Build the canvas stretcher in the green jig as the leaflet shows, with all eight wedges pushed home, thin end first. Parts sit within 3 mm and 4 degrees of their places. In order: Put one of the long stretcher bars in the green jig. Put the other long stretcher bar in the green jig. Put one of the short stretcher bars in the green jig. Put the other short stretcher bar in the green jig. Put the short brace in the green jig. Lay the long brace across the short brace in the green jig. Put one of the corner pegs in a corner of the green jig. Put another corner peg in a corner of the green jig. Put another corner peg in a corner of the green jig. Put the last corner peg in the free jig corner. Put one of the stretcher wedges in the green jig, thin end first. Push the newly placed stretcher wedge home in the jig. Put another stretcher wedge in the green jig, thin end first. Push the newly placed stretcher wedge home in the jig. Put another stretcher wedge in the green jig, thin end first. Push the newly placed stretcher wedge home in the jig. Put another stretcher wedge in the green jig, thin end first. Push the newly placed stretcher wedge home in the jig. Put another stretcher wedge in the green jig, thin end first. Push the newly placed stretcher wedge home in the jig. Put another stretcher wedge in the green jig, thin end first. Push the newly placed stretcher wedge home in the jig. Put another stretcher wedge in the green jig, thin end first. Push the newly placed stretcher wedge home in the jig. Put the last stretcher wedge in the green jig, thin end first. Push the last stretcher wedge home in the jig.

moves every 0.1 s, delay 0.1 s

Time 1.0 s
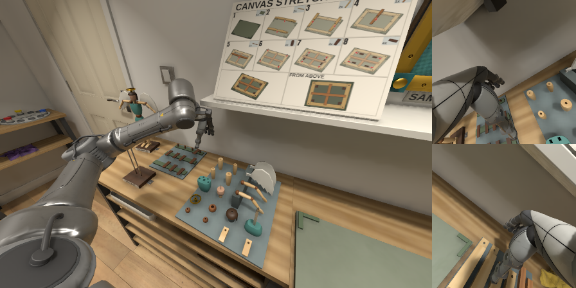C531 R685582258500600500541500591104t509490633i525612635m507613635r489613631e644585173 L495581382500600500459500409104t509510633i525388635m506387635r489387631e406571342 E524531

hold
hold
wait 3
E499500
E486504
E460511
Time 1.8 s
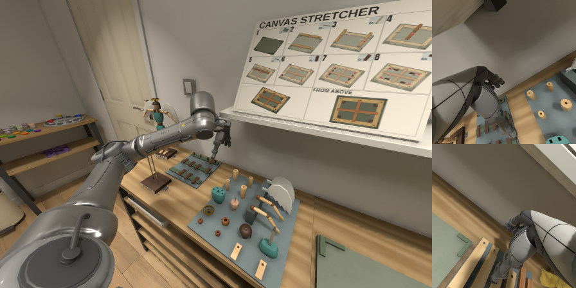C529 R687583244500600500548500588104t509490633i525612635m507613635r489613631e640586163 L506582382500600500453500412104t509510633i525388635m506387635r489387631e415572349 E529529

E425521
E392529
E367536
E354540
E354540
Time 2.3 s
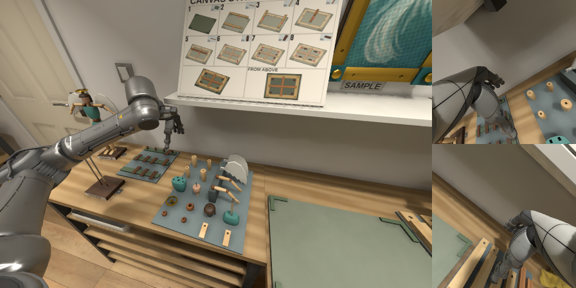C535 R666580314500600500511500599104t509490633i525612635m507613635r489613631e653583221 L446580373500600500489500401104t509510633i525388635m506387635r489387631e374570307 E506535

E367536
E393529
E428520
hold
hold
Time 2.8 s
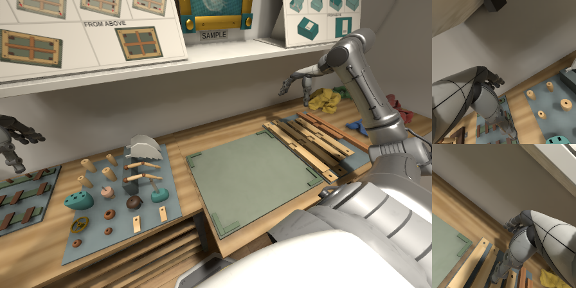C545 R578576398500600500448500585104t509490633i525612635m507613635r489613631e625579316 L368576311500600500552500415104t509510633i525388635m506387635r489387631e351566215 E469545

hold
hold
hold
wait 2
B495500500
B484501500
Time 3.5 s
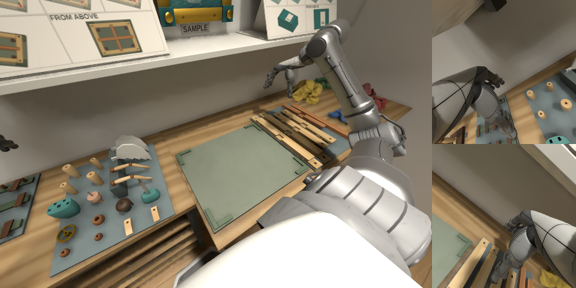C546 R568575402500600500443500582104t509490633i525612635m507613635r489613631e620578323 L364575303500600500557500418104t509510633i525388635m506387635r489387631e352565207 E466546

B468502500
L502496495 B454503500
B445503501
B443503501
B447503500
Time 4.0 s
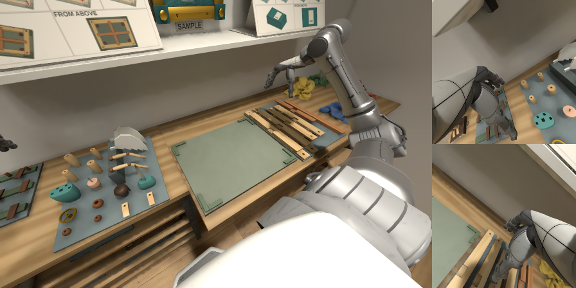C546 R569575401500600500443500582104t509490633i525612635m507613635r489613631e620579323 L364575303500600500557500418104t509510633i525388635m506387635r489387631e352565206 E466546

B455503500
B468502500
B484501500
B495497500
R498501502 B497488499
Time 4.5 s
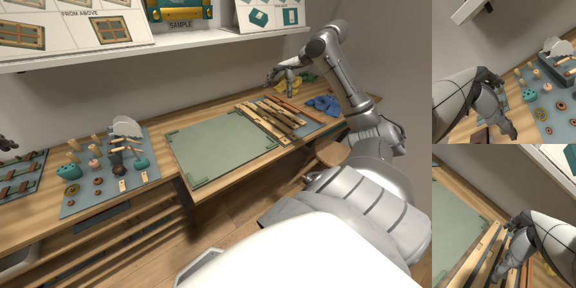C546 R568575403500600500443500582104t509490633i525612635m507613635r489613631e619579325 L363575304500600500557500418104t509510633i525388635m506387635r489387631e351566209 E466546

B492477498
B486467496
B482459495
B479451495
B477444494
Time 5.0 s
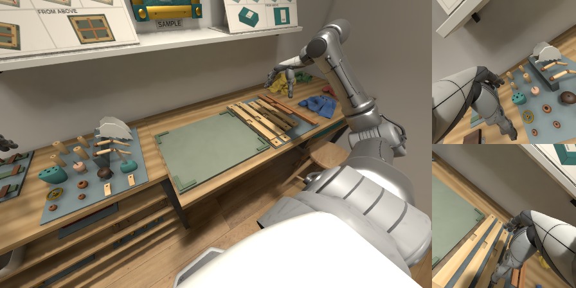C546 R569575402500600500443500582104t509490633i525612635m507613635r489613631e620579323 L364575303500600500557500418104t509510633i525388635m506387635r489387631e352565207 E466546

B475440494
B474437493
B473436493
B473436493
B474438493
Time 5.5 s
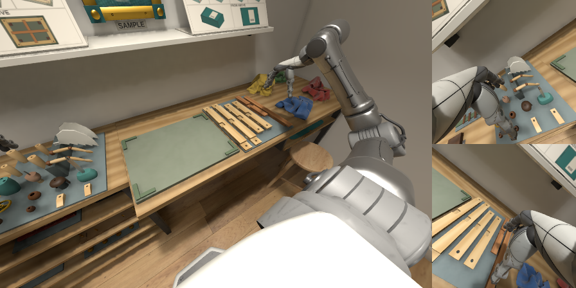C546 R568575402500600500443500582104t509490633i525612635m507613635r489613631e620578323 L364575303500600500557500418104t509510633i525388635m506387635r489387631e352565207 E466546

B476442493
B479449494
B481456495
B485464496
B489473497
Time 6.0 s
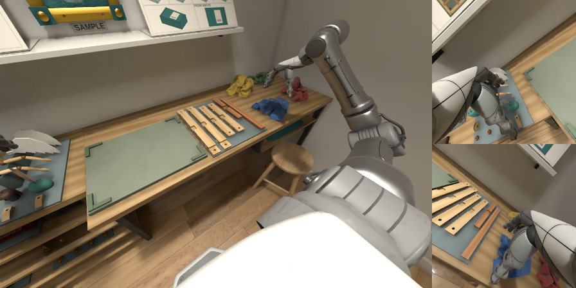C546 R568576402500600500443500582104t509490633i525612635m507613635r489613631e619578323 L363575303500600500557500418104t509510633i525388635m506387635r489387631e351565206 E466546

B493483498
hold
hold
hold
hold
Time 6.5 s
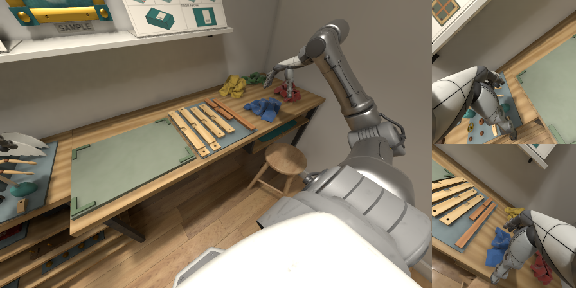C546 R568575402500600500443500582104t509490633i525612635m507613635r489613631e619578323 L363575303500600500557500418104t509510633i525388635m506387635r489387631e351565206 E466546

hold
hold
hold
hold
R490501498500496500500t500502501i500498501m500498500r500498500
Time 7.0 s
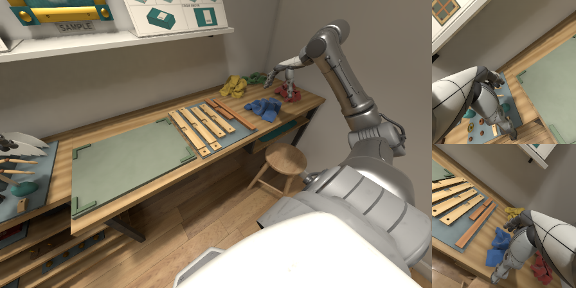C546 R568576402500600500443500582104t509490633i525612635m507613635r489613631e619578323 L364575303500600500557500418104t509510633i525388635m506387635r489387631e352565207 E466546

R479505497500492500500t501505501i500495501m500494500r500495500
R465509496500486500500t501508500i500492500m500491500r500492500
R455511495500482500500t502509500i500492499m500490500r500490500
R446513495501479500500t502510500m500490500r500489500
R440515495501477501500t502510500i500495499m500490500r500489500
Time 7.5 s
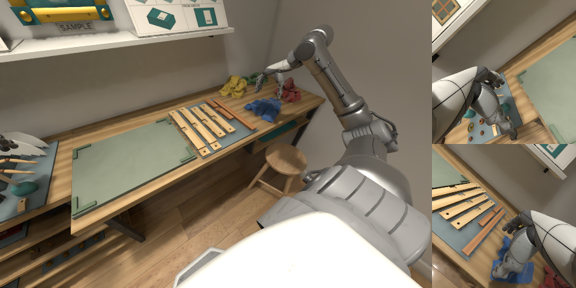C546 R555579401501600499429501571087t510499634i525602636m506603635r489604631e616579327 L364575303500600500557500418104t509510633i525388635m506387635r489387631e352565207 E466546

R437517494500475501500t502510500i500493500m500490500r500490500e471507526
R437517494500475501500t502510500i500490500m500489500r500490500e465510528
R436516494500475501500t502511500i500489500m500489500r500490500e460511529
R436516494500475501500t501504500i500489500m500495500r500495500
R436516495500475501500t500503500i500495500m500496500r500495500
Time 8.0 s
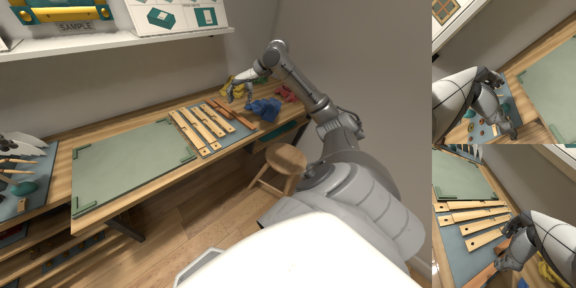C546 R524588399501600500406501534056t513515634i525589635m506586635r489587631e601581340 L364575303500600500557500418104t509510633i525388635m506387635r489387631e352565207 E466546

R436517494500474502500t500503500i500496500
R436517494501474502500t500504500r500498500
R436517494501475501500t501518497i499489499m500494499
R436516494500476501500t500501500i500499500m500499500
R438515494500476501500m500501500
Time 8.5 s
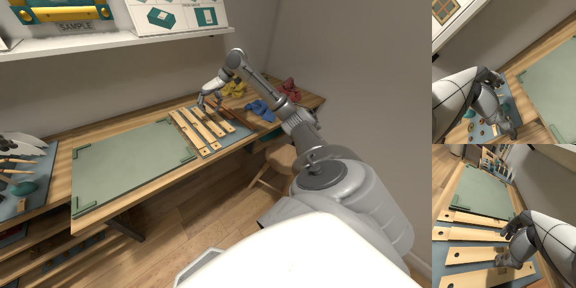C546 R491598396501600500401501489040t514524633i524579635m506581635r489582631e575585353 L364575303500600500557500418104t509510633i525388635m506387635r489387631e352565207 E466546

R443515495501477501500
R450513495501479501500
R461509496501482501500
R474507497501485501500t500499500
R487510498500490500500
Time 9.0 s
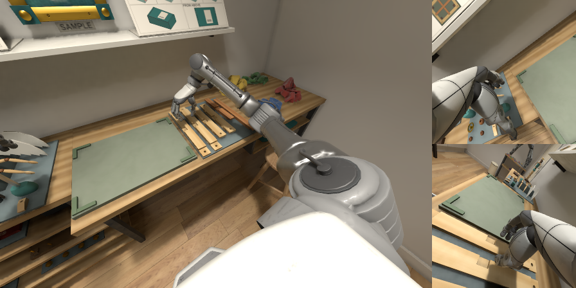C546 R463605394500600500413500451044t514521634i525581635m506582635r489582631e547584358 L364575303500600500557500418104t509510633i525388635m506387635r489387631e353565206 E466546

R497512499500496500500
R501508500
hold
hold
R501499499
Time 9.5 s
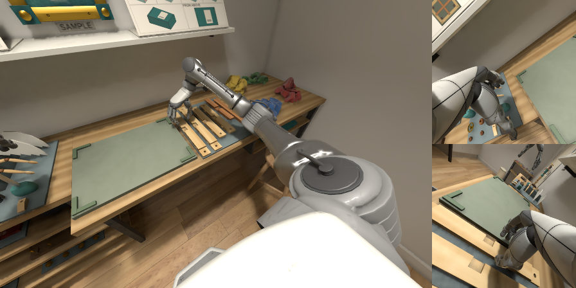C546 R459610394500600500417500444045t514520634i525581635m506582635r489582631e542585358 L364575303500600500557500418104t509510633i525388635m506387635r489387631e352565206 E466546

hold
hold
hold
R502498499
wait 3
R500503500
R500507501
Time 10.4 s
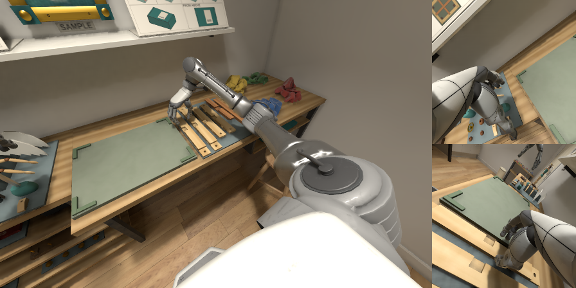C546 R460610394500600500417500444045t514520634i525581635m506582635r489582631e542585358 L364575303500600500557500418104t509510633i525388635m506387635r489387631e353565206 E466546

R501509502
R501509502
R500511500
R500513499
R501511499
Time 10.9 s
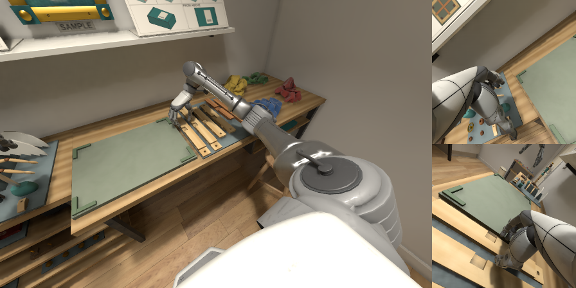C546 R459615395500600500417500444045t514520634i525581635m506582635r489582631e542586358 L364575303500600500557500418104t509510633i525388635m506387635r489387631e353565206 E466546

R501507499
hold
R501501500
R501500500t500498500
hold
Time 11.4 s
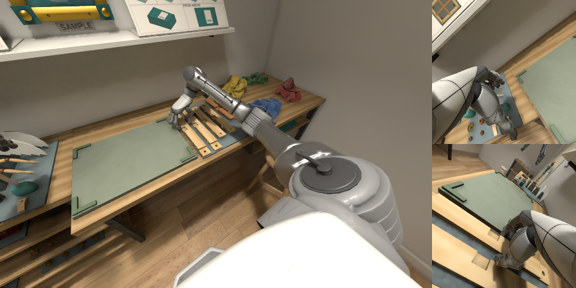C546 R459618395500600500417500444044t514521634i525581635m506582635r489582631e542588357 L364575303500600500557500418104t509510633i525388635m506387635r489387631e353565207 E466546

Rt500497501
Rt500500501i500499500m500498500r500498500
Rt501504500i500495500m500495500r500495500
Rt501506500r500495500
Rt501506500i500499500m500501500r500495500
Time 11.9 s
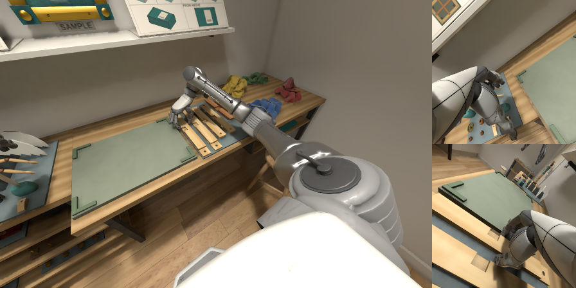C546 R459618395500600500417500444041t514522634i525579635m506579635r489579631e542588357 L364575303500600500557500418104t509510633i525388635m506387635r489387631e353565206 E466546

Rt500501500i500502500m500502500r500495500
Rt501516496i499491498m500495499r500498499
Rt503533489i499481495m500488497r500495499
Rt505544481i498474492m500486496r500492498
R501498499t505542482
R501495499t505543482i498474492m499486496
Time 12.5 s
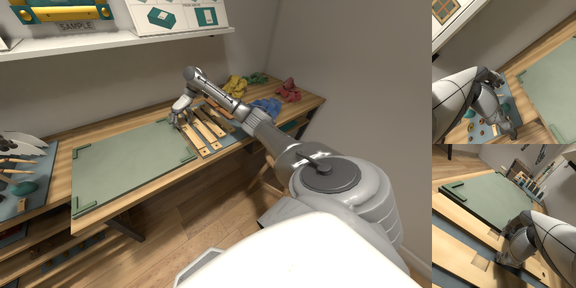C546 R459618395500600500417500444034t515527634i525576635m507577635r489576631e542588357 L364575303500600500557500418104t509510633i525388635m506387635r489387631e353565206 E466546

R501490499t505543482
R500483499t505543481
R500476499t505543481
R500464499500504500500t505543481
R500455497500510500500t505543481
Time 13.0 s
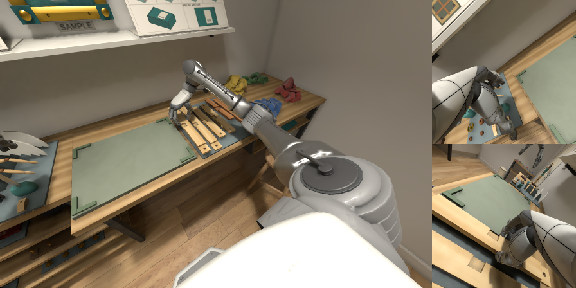C546 R459611395500600500417500444034t515526634i525576635m506576635r489576631e542585358 L364575303500600500557500418104t509510633i525388635m506387635r489387631e353565206 E466546

R498450491500518500500t505543481
R495453481500524500500t505543481
R489469463500527500500t505543481i497474491
R484487448500528500500t505543481e509520493
R481498440500527500500t505543481e501525491
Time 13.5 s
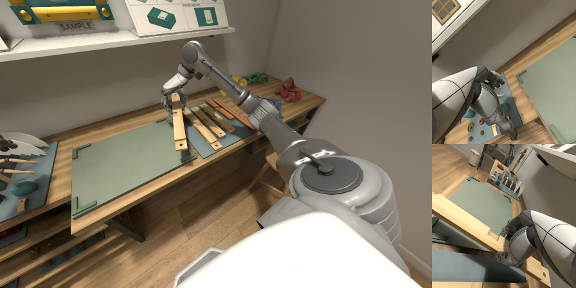C546 R456590384501600501402501479034t515526634i525576635m506576635r489576631e547581359 L364575303500600500557500418104t509510633i525388635m506387635r489387631e352565206 E466546

R480500438500526501500t505543481m500486495
R480500438500526501500t505543481
R480499439499527500500t505543481
R480499439499527500500t505543481
R479499439500526500500t505543481e464486503
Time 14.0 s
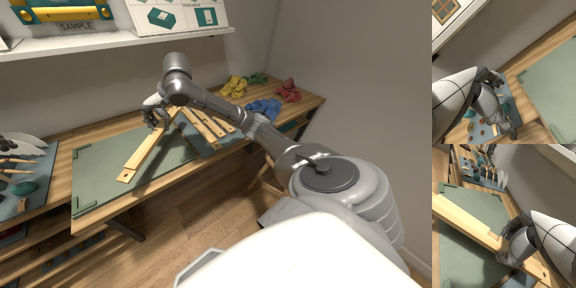C546 R445590353501600502404500528034t515526634i525576635m507576635r489576631e542591356 L364575303500600500557500418104t509510633i525388635m506387635r489387631e352565207 E466546

R480501440500527500500t505543481e465465510
R483506445500528500500t505543481e462456510
R489520463499528500500t505543481e469471504
R495533482499526500500t505543481e480485500
R499537494499521500500t505543481e490491500
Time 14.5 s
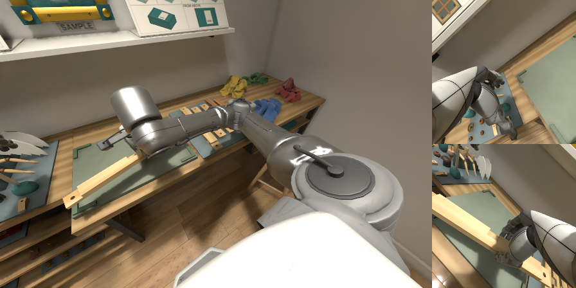C546 R437597328502600502428500570034t515526634i525576635m507576635r489576631e523578358 L364575303500600500557500418104t509510633i525388635m506387635r489387631e353565207 E466546

R501532499499515500500t505543481e495489501
R502524501499509500500t505543481e500487503
R501516500500504500500t505543481e502488504
R501508499t505543481e502492503
Rt504543481
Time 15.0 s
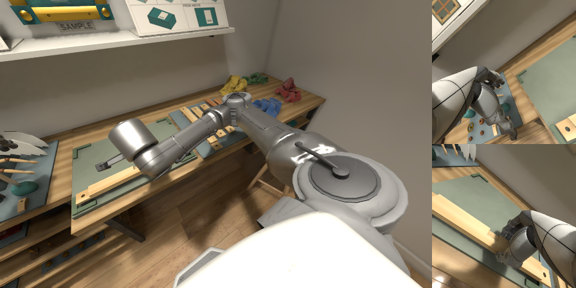C546 R437610327502600502444500583034t515526634i525576635m507576635r489576631e520572359 L364575303500600500557500418104t509510633i525388635m506387635r489387631e353565207 E466546

Rt504543481
Rt504543481
Rt504543481 E502500
Rt504543481 E518500
Rt504543481 E545500
Rt504543481 E571500
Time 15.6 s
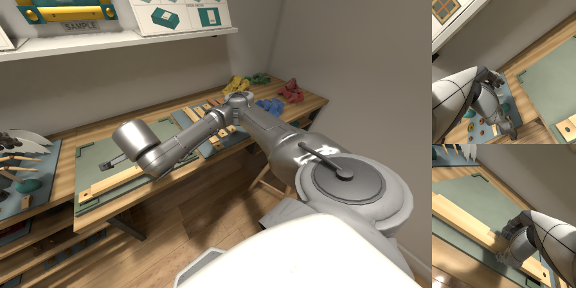C546 R440611329502600501446500584034t515526634i525576635m507576635r489576631e524571358 L367575307500600500554500416104t509510633i525388635m506387635r489387631e352565212 E467546

Rt504543481 E580500
Rt504543481 E566500
Rt504543481
Rt504543481
Rt504543481
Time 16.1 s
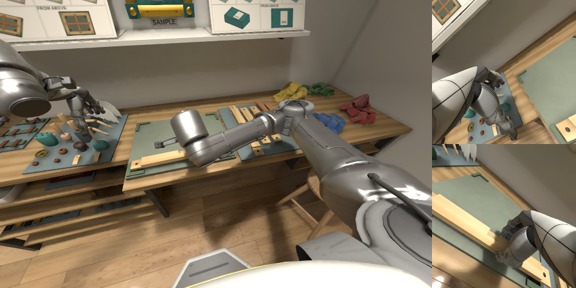C546 R476611343503600501476500597034t515526634i525576635m507576635r489576631e565571344 L399575346500600500524500403104t509510633i525388635m506387635r489387631e355565260 E486546

Rt504543481
Rt504543481
Rt504543481
Rt504543481
R501499500500500501500t504543481
R501500500500499502500t504543481
R501502500500498502500t504543481
R501503499t504543481
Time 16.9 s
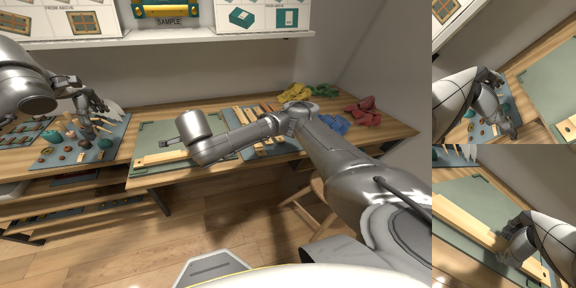C546 R477611343501600500476500597034t515526634i525576635m507576635r489576631e567572343 L401575347500600500523500403104t509510633i525388635m506387635r489387631e355565262 E487546

R501504499t504543481
R500505499t504543481
R500504499t504543481
R499502499t504543481
R499501499t504543481
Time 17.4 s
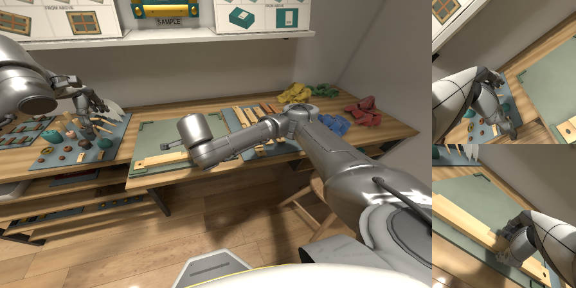C546 R477614343501600500475500597034t515526634i525576635m507576635r489576631e568574342 L401575347500600500523500403104t509510633i525388635m506387635r489387631e355565262 E487546

R500502499500500502500t504543481
R501503499t504543481
R501503499499500502500t504543481
R502502498t504543481
R502501498t504543481
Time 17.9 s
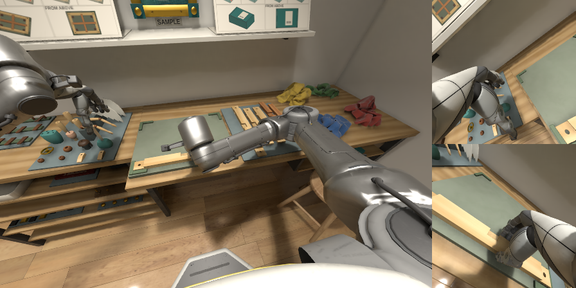C546 R476616343499600500475500597034t515526634i525576635m507576635r489576631e568575342 L401575347500600500523500403104t509510633i525388635m506387635r489387631e355565262 E487546

R502500498500500501500t504543481
Rt504543482
Rt504543482
R501499499t504543481
Rt504543481
Rt504543481
R501499499t504543481
Rt501523494i499486497m500493498r500496499
Rt500499500i500499500m500499500r500499500
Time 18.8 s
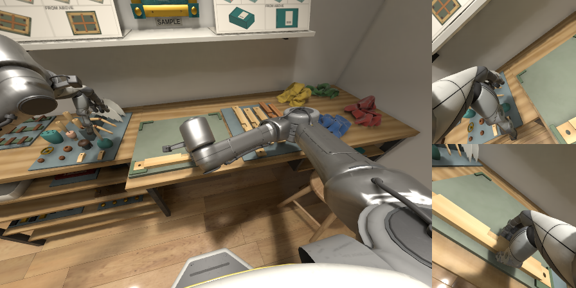C546 R476616343498600499476500597034t515526634i525576635m507576635r489576631e569576342 L401575347500600500523500403104t509510633i525388635m506387635r489387631e355565262 E487546

Ri500501500m500501500r500501500
hold
Rt500501500i500501500m500501500r500501500
Rt500500499m500501500r500501500
Rt499496500i500504500m500505500r500505500
Rt499491500i500509500m500508500r500508500
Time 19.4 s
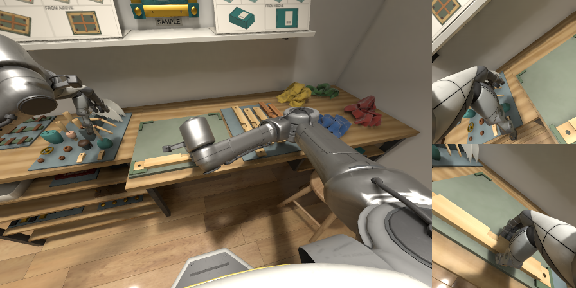C546 R476616343498600499475500597039t514523634i525579636m507579636r489578632e569576342 L401575347500600500523500403104t509510633i525388635m506387635r489387631e355565262 E487546

Rt499494500i500507500m500506500r500506500
Rt500498500i500502500m500501500r500501500
R501496499i500498500m500498500
R501491499t500501500i500497500
R502484500500501500500t500501500
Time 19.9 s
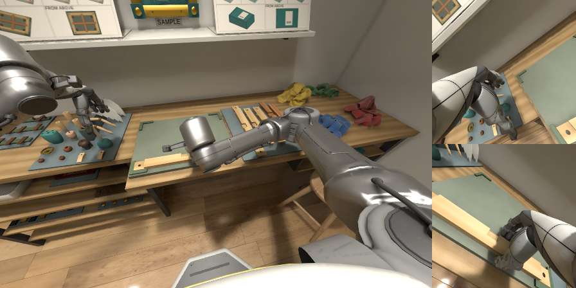C546 R476615343498600499475500597051t513517634i525585636m507584636r489584632e569576342 L401575347500600500523500403104t509510633i525388635m506387635r489387631e355565262 E487546

R504479501500502500500
R513480508500508500500e506476504
R527486517500518499500e515461505
R540492526500526499500e522449503
R548496532500532499500e525445500 Le501501502
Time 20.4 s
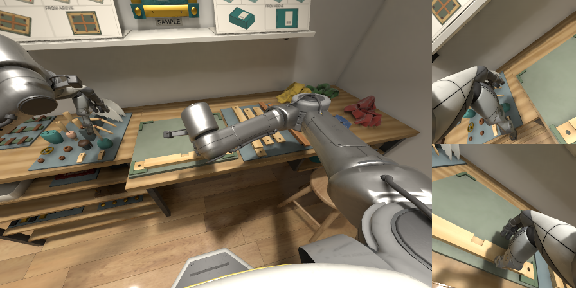C546 R484607348498600500493500600049t513518634i525583636m507584636r489584632e572566343 L401575347500600500523500403104t509510633i525388635m506387635r489387631e355565262 E487546

R552498535500534499500e523443496
R553498536500535499500e521453494
R553498536500536499500e518467493
R553499535500535499500e514477493
R552500535500535499500e515485493
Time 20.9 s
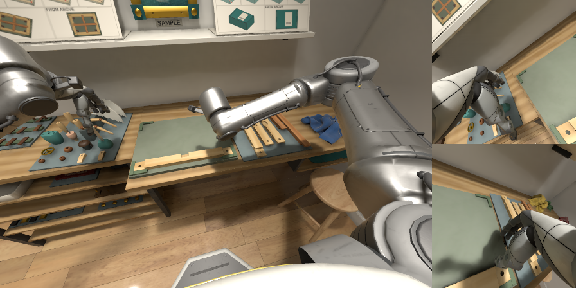C546 R510607366499600500553501585049t513518634i525583636m507584636r489584632e584541341 L401576347500600500523500403104t509510633i525388635m506387635r489387631e355565262 E487546

R552498535500535499500e513492494
R549499533500533499500e506490496
R545499531500530499500e502491498
R535500524500526499500e497492500
R523500515500522499500e492494502
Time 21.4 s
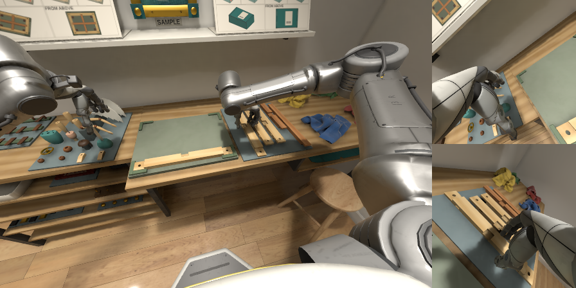C546 R535607384499600500591501541049t513518634i525583636m507584636r489584632e591534338 L401575347500600500523500403104t509510633i525388635m506387635r489387631e355565262 E487546

R512503507500516499500e489494503
R505510502500508499500
R501510500
R500506499500501500500
hold
